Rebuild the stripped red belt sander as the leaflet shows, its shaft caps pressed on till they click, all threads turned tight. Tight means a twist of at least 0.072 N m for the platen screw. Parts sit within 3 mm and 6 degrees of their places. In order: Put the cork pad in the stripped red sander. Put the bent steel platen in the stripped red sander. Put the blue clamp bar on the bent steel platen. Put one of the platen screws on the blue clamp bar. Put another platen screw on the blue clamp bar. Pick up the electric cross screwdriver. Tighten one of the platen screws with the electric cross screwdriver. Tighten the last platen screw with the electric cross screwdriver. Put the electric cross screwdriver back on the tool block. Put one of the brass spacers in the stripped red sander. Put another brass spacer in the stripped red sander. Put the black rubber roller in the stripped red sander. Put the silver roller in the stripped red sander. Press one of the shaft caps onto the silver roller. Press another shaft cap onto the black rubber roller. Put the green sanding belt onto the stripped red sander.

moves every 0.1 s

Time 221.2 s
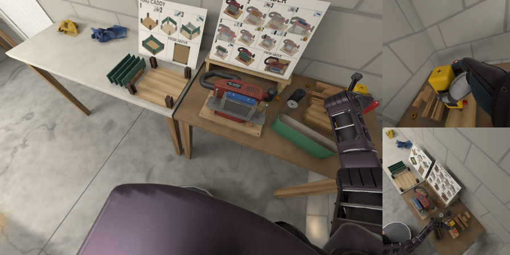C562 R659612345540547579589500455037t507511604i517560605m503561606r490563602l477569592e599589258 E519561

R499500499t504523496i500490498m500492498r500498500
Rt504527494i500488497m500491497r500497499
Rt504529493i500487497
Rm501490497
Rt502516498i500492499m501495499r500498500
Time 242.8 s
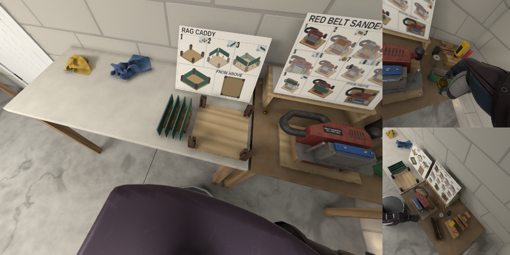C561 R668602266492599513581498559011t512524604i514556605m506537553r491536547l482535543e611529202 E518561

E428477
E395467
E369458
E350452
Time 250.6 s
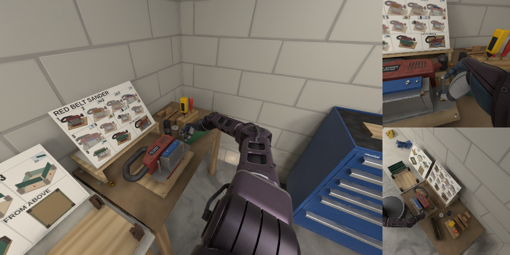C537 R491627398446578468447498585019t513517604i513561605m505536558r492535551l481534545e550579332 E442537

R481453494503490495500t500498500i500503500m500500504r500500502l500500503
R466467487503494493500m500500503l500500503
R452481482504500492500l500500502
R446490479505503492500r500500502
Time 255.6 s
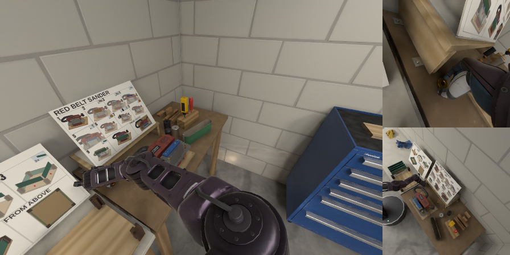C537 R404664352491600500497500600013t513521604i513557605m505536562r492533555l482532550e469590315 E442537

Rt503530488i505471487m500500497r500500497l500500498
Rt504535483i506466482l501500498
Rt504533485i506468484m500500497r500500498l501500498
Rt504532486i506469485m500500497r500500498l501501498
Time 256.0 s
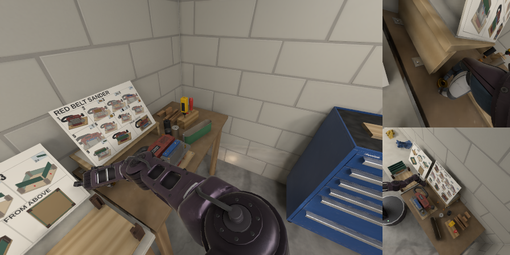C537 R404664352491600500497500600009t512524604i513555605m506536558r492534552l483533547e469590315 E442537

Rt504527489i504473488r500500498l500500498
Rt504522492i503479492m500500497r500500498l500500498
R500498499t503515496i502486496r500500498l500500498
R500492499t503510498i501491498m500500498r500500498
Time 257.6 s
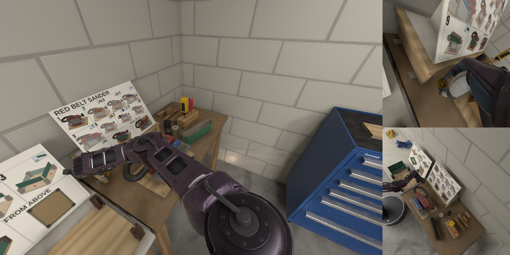C537 R404642352491600500496500600011t513523604i512555605m506538553r491536547l482535543e474579325 E442537

R501451499500494502500t501514496i502486496r500500499e511467517
R502452499500490502500t501512497i502489497e516472517
R504454499499486502500t501511497
R508459499499483502500t501510498i502490498
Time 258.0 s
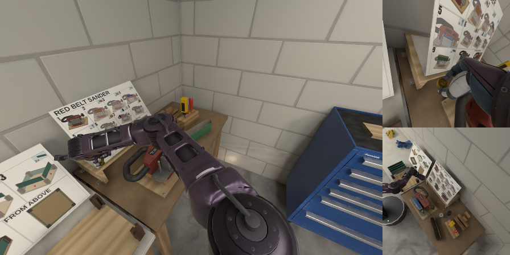C537 R405623352488599498481500598012t513523604i513556605m506538553r491536547l482535543e481567332 E442537

R515471500499481502500t500509498i501491498
R521484500500480501500
R525494499500480500500t500507498i501493498
R526496499500480500500t501505499i501495499m500499501r500500501l500499501
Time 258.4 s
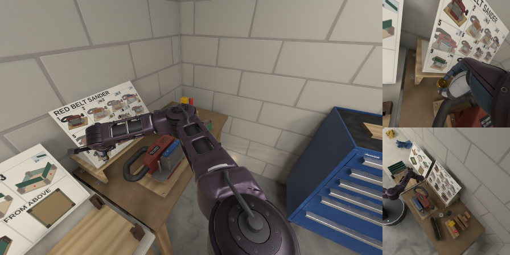C537 R414617352488599494454500589012t512523604i513556605m506538553r491536547l482535543e495563338 E442537

R526497499500480500500t501504499i501496499m500499502r500499502l501499502
R526497499500480500500i500495499m500499503r500499503
R527497499500480500500t500506499i500494499e536493506
R527497500500480500500t500508498i501491498m500500501r500500501e536495503
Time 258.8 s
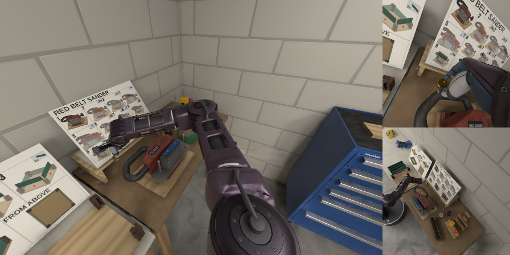C537 R424615352490599492430499572012t513522604i512556606m506537555r492535550l482534545e510561342 E442537

R527497499500480500500t500509498m500500499r500501498l500500499e534497502
R527497499500480499500t500507499i501493498
R526497499500480499500t501505499i501495498r500500499
R526496499500480500500t501504499i501496499m500500501r500499501l500500501
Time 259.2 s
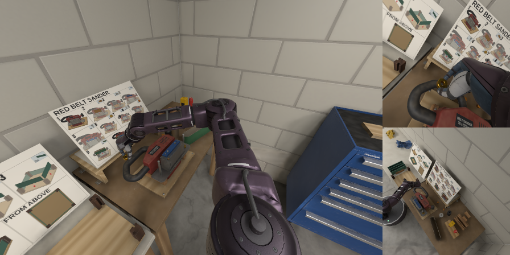C537 R435615352493599489413499548012t512522605i513556605m506537554r492536548l482534544e524560342 E442537

R526497499501480500500t500503499i500497499m500500502r500499502l500499502
R526497500501480500500t501508498i501493498
R526497500500480500500t501513497i502487497
R527497499500480500500t502520494i503481494m500500499r500501499l500501499
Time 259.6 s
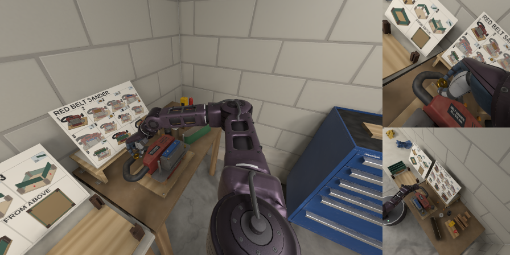C537 R446614353496599489403499522011t513523604i513556605m506537556r492535550l482533546e534560340 E442537

R527498499500479500500t502522492i503478492m500500498r500501498
R526498499501479500500t502519494i503481493l501501498
R526497499501479500500t501515495i503485495m500501498r500501498l500501498
R526497499500480500500t501511497i502488497
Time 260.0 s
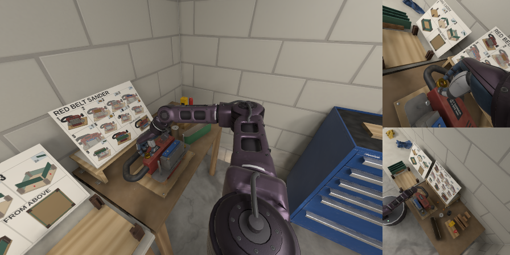C537 R458613353499599489400498493011t512523604i514555605m506537554r492536548l482535543e542561338 E442537

R526498499500481499500t500509498i500491498
R523501499501482499500t501508498i500492498m500500499
R515508499501487500500t501506499i501493498
R507515499500494500500t501505499i501495499m500500501r500499501l501499501
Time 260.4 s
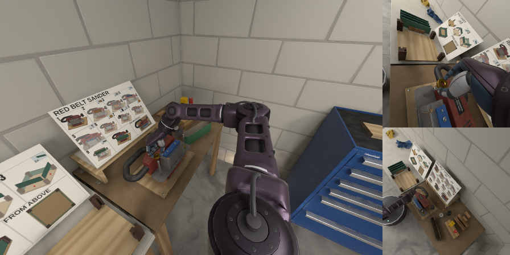C537 R466615353501599490404498472012t512522604i513556605m506538553r492536547l481535543e545561337 E442537

R502514499t501503499i501496499m500499503r500499502l501499502
R500509499i500497499m500499504r500499503l501499503
R499504499
R499502499t500508498i500493498
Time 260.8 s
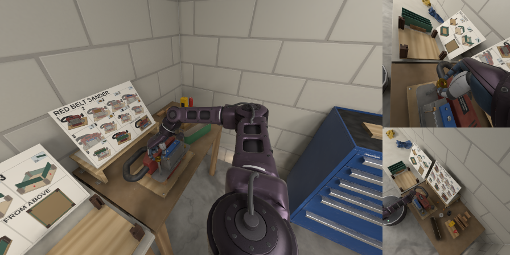C537 R466619353501599489404498472012t513522604i513556605m506537557r492535550l482534546e545562337 E442537

Rt501514497i502487497
Rt502521494i504480493m500501499r500500499l500500499
Rt502523492i504477491m500500498r500500498l500500498
Rt502520494i503480493
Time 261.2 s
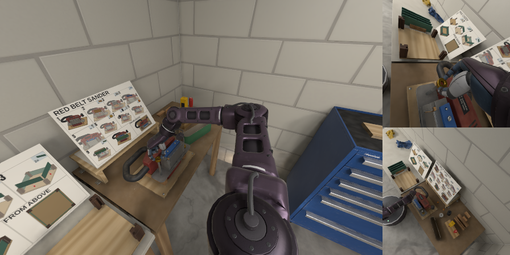C537 R466619353502599489404498472010t512524604i513555605m506537555r492535549l482534544e544562337 E442537

Rt501516495i501483494m500500498r500501498
Rt502513497i502486496l500501499
R500500499500499500500t502509498i500491498m500501498r499501498
R500501499499499500500t502507498i501493498r499500499
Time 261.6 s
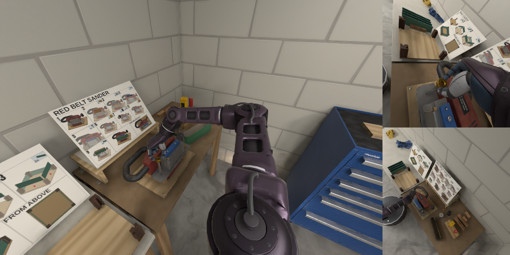C537 R466619353502599489404498471012t513523605i513556605m506538553r491536547l482535543e544562337 E442537

R500503499497500500500t500505499i500495499m500500501r500499500
R499504499t500504499i500495499m500499502r500499502l500499501
R499505499498500500500i500496499m500499503r500499503l501499502
R500506499t500504499m500500503l501499503
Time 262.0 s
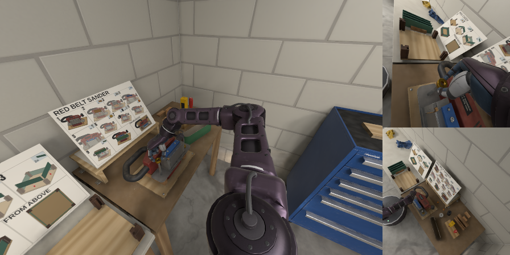C537 R466621353502599486404497471012t513522604i512556605m506537555r491535549l482534545e543562338 E442537

R500506499t500503499i501496499m499500503r500499502
R500504499t500504499i501495499r500500502
Rt500509498i501491498r500500501
Rt501513497i502487497m500500498r500501499l500500499
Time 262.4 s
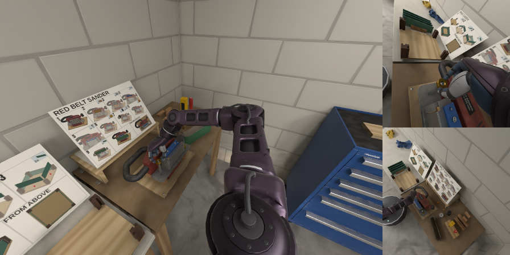C537 R466623353502599486404497471011t512522604i513556605m505537558r491535551l482534546e543563338 E442537

Rt501516496i502485496r500500498l500500498
R500499499501500500500t501514496i502487496m500500497
R500501498505500502500t501510498i501489497r500501498l500500498
R500504498510501503500t501507499i501492498m500501498r500501498l500501499
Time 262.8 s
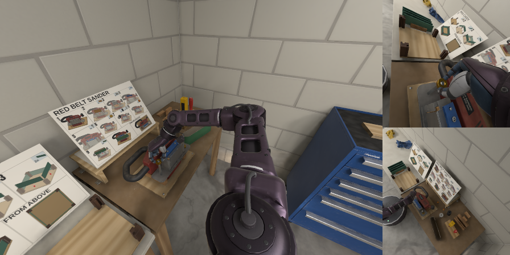C537 R466623353500600490404497471011t512523605i513555605m505537554r492535549l482534544e544563337 E442537

R501504497515501504500t501506499i501494499m500501499
R501503496517500505500t500505499i500496499m500500501r500500501l500500501
R501501496518500506500t500504499i500496499m500500503r500499502
R501500496518501506500t500503499i500497499m500499504r500499503l501499502
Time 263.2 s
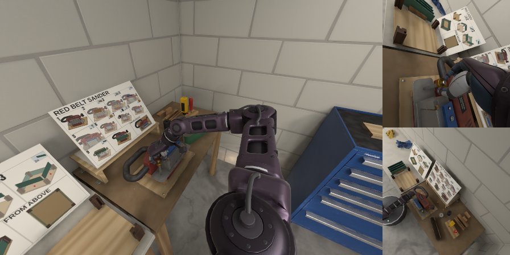C537 R466624353493599515404497471012t513522605i512557606m505537555r492535550l482534545e550562335 E442537

R501500496518501505500t500502499l501499502
R500500496518500505500m500500503r500499502l501499502
R500501496519500505500t500504499i501495499r500500502l500500502
R500501496518500505500t499508499i501490498r500500501l500500501
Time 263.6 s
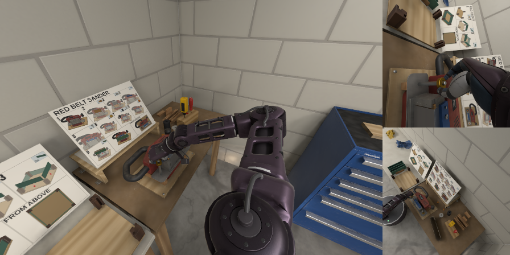C537 R466625352486591540404498471012t513522604i513557605m505537559r492534552l482533547e555561333 E442537

R501503496518501506500t500514497i502485496m500500498r500501498l500501499
R501505497519501506500t501517495i503482494
R501509497519500505500t501513496i502486495m500500497l500500498
R500513497519500505500t501509498i501489497m500500497r500500498l500500498
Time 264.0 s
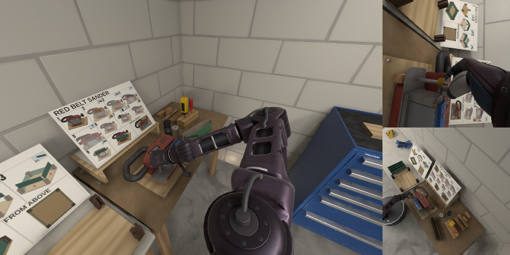C537 R467627352480576562404498471010t512524604i513556605m505537556r492535550l482534545e557562332 E442537

R500518498518501505500t501506499i500492498
R500521498518501505500t501505499m500501499r500501498l500501499
R500523498517500505500t501505499i501493499
R499524498514500505500t501503499i501494499m500500501r500500501l500500501e478513509
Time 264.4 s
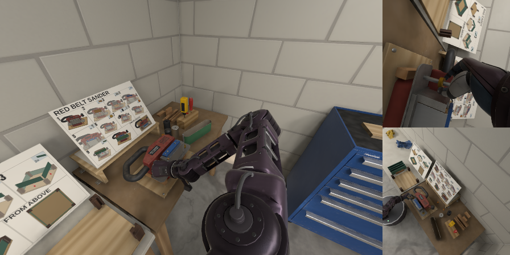C537 R467636352476558578404498472012t512523605i512557606m505537554r492536548l482534544e551566335 E442537

R499525498509500503500i501495499m500500502e478512508
R499524499t500502500i501496499m500500503r500499503l501499502e481511506
R500519499m500500503l501499502
R500512499500500500500t500505499i501494499
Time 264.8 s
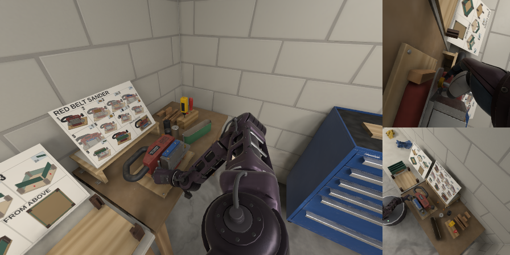C537 R467644352474553581404497471012t513522605i513556605m505537557r492535551l482533546e543570337 E442537

Rt500507498
Rt500505499i500495499l500501500
Rt501504499i500496499
R499500499t501503499
Rt500502500i500497500
Rt500501500i500499500
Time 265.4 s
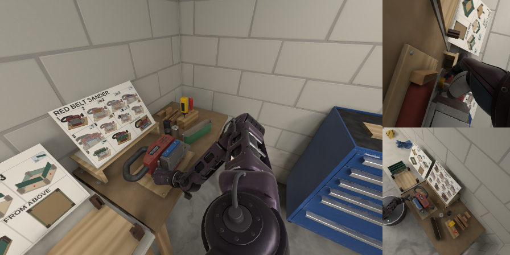C537 R466645352474553581404497471013t512522605i512557606m505537558r492535552l482534547e542571337 E442537

Rt500499500i500501500
Rt500497500i500503500
Rt500496500i500505500
hold
Rm500500502r500500502l500500501
Rt501499500m500500503
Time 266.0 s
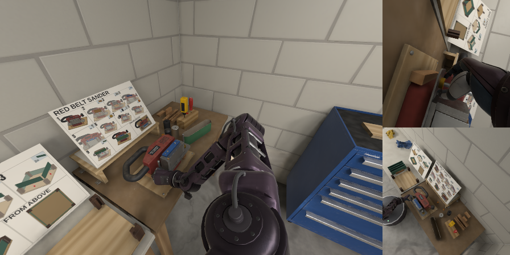C537 R466645352474553581404497471019t512518605i513562606m505537559r492535552l482534547e542571337 E442537

R500497499t501500500i500499500m500500503l500500501
R500484499r500500502l500500501
R500469500m500500502l500500501
R499458500498501500500l500500501
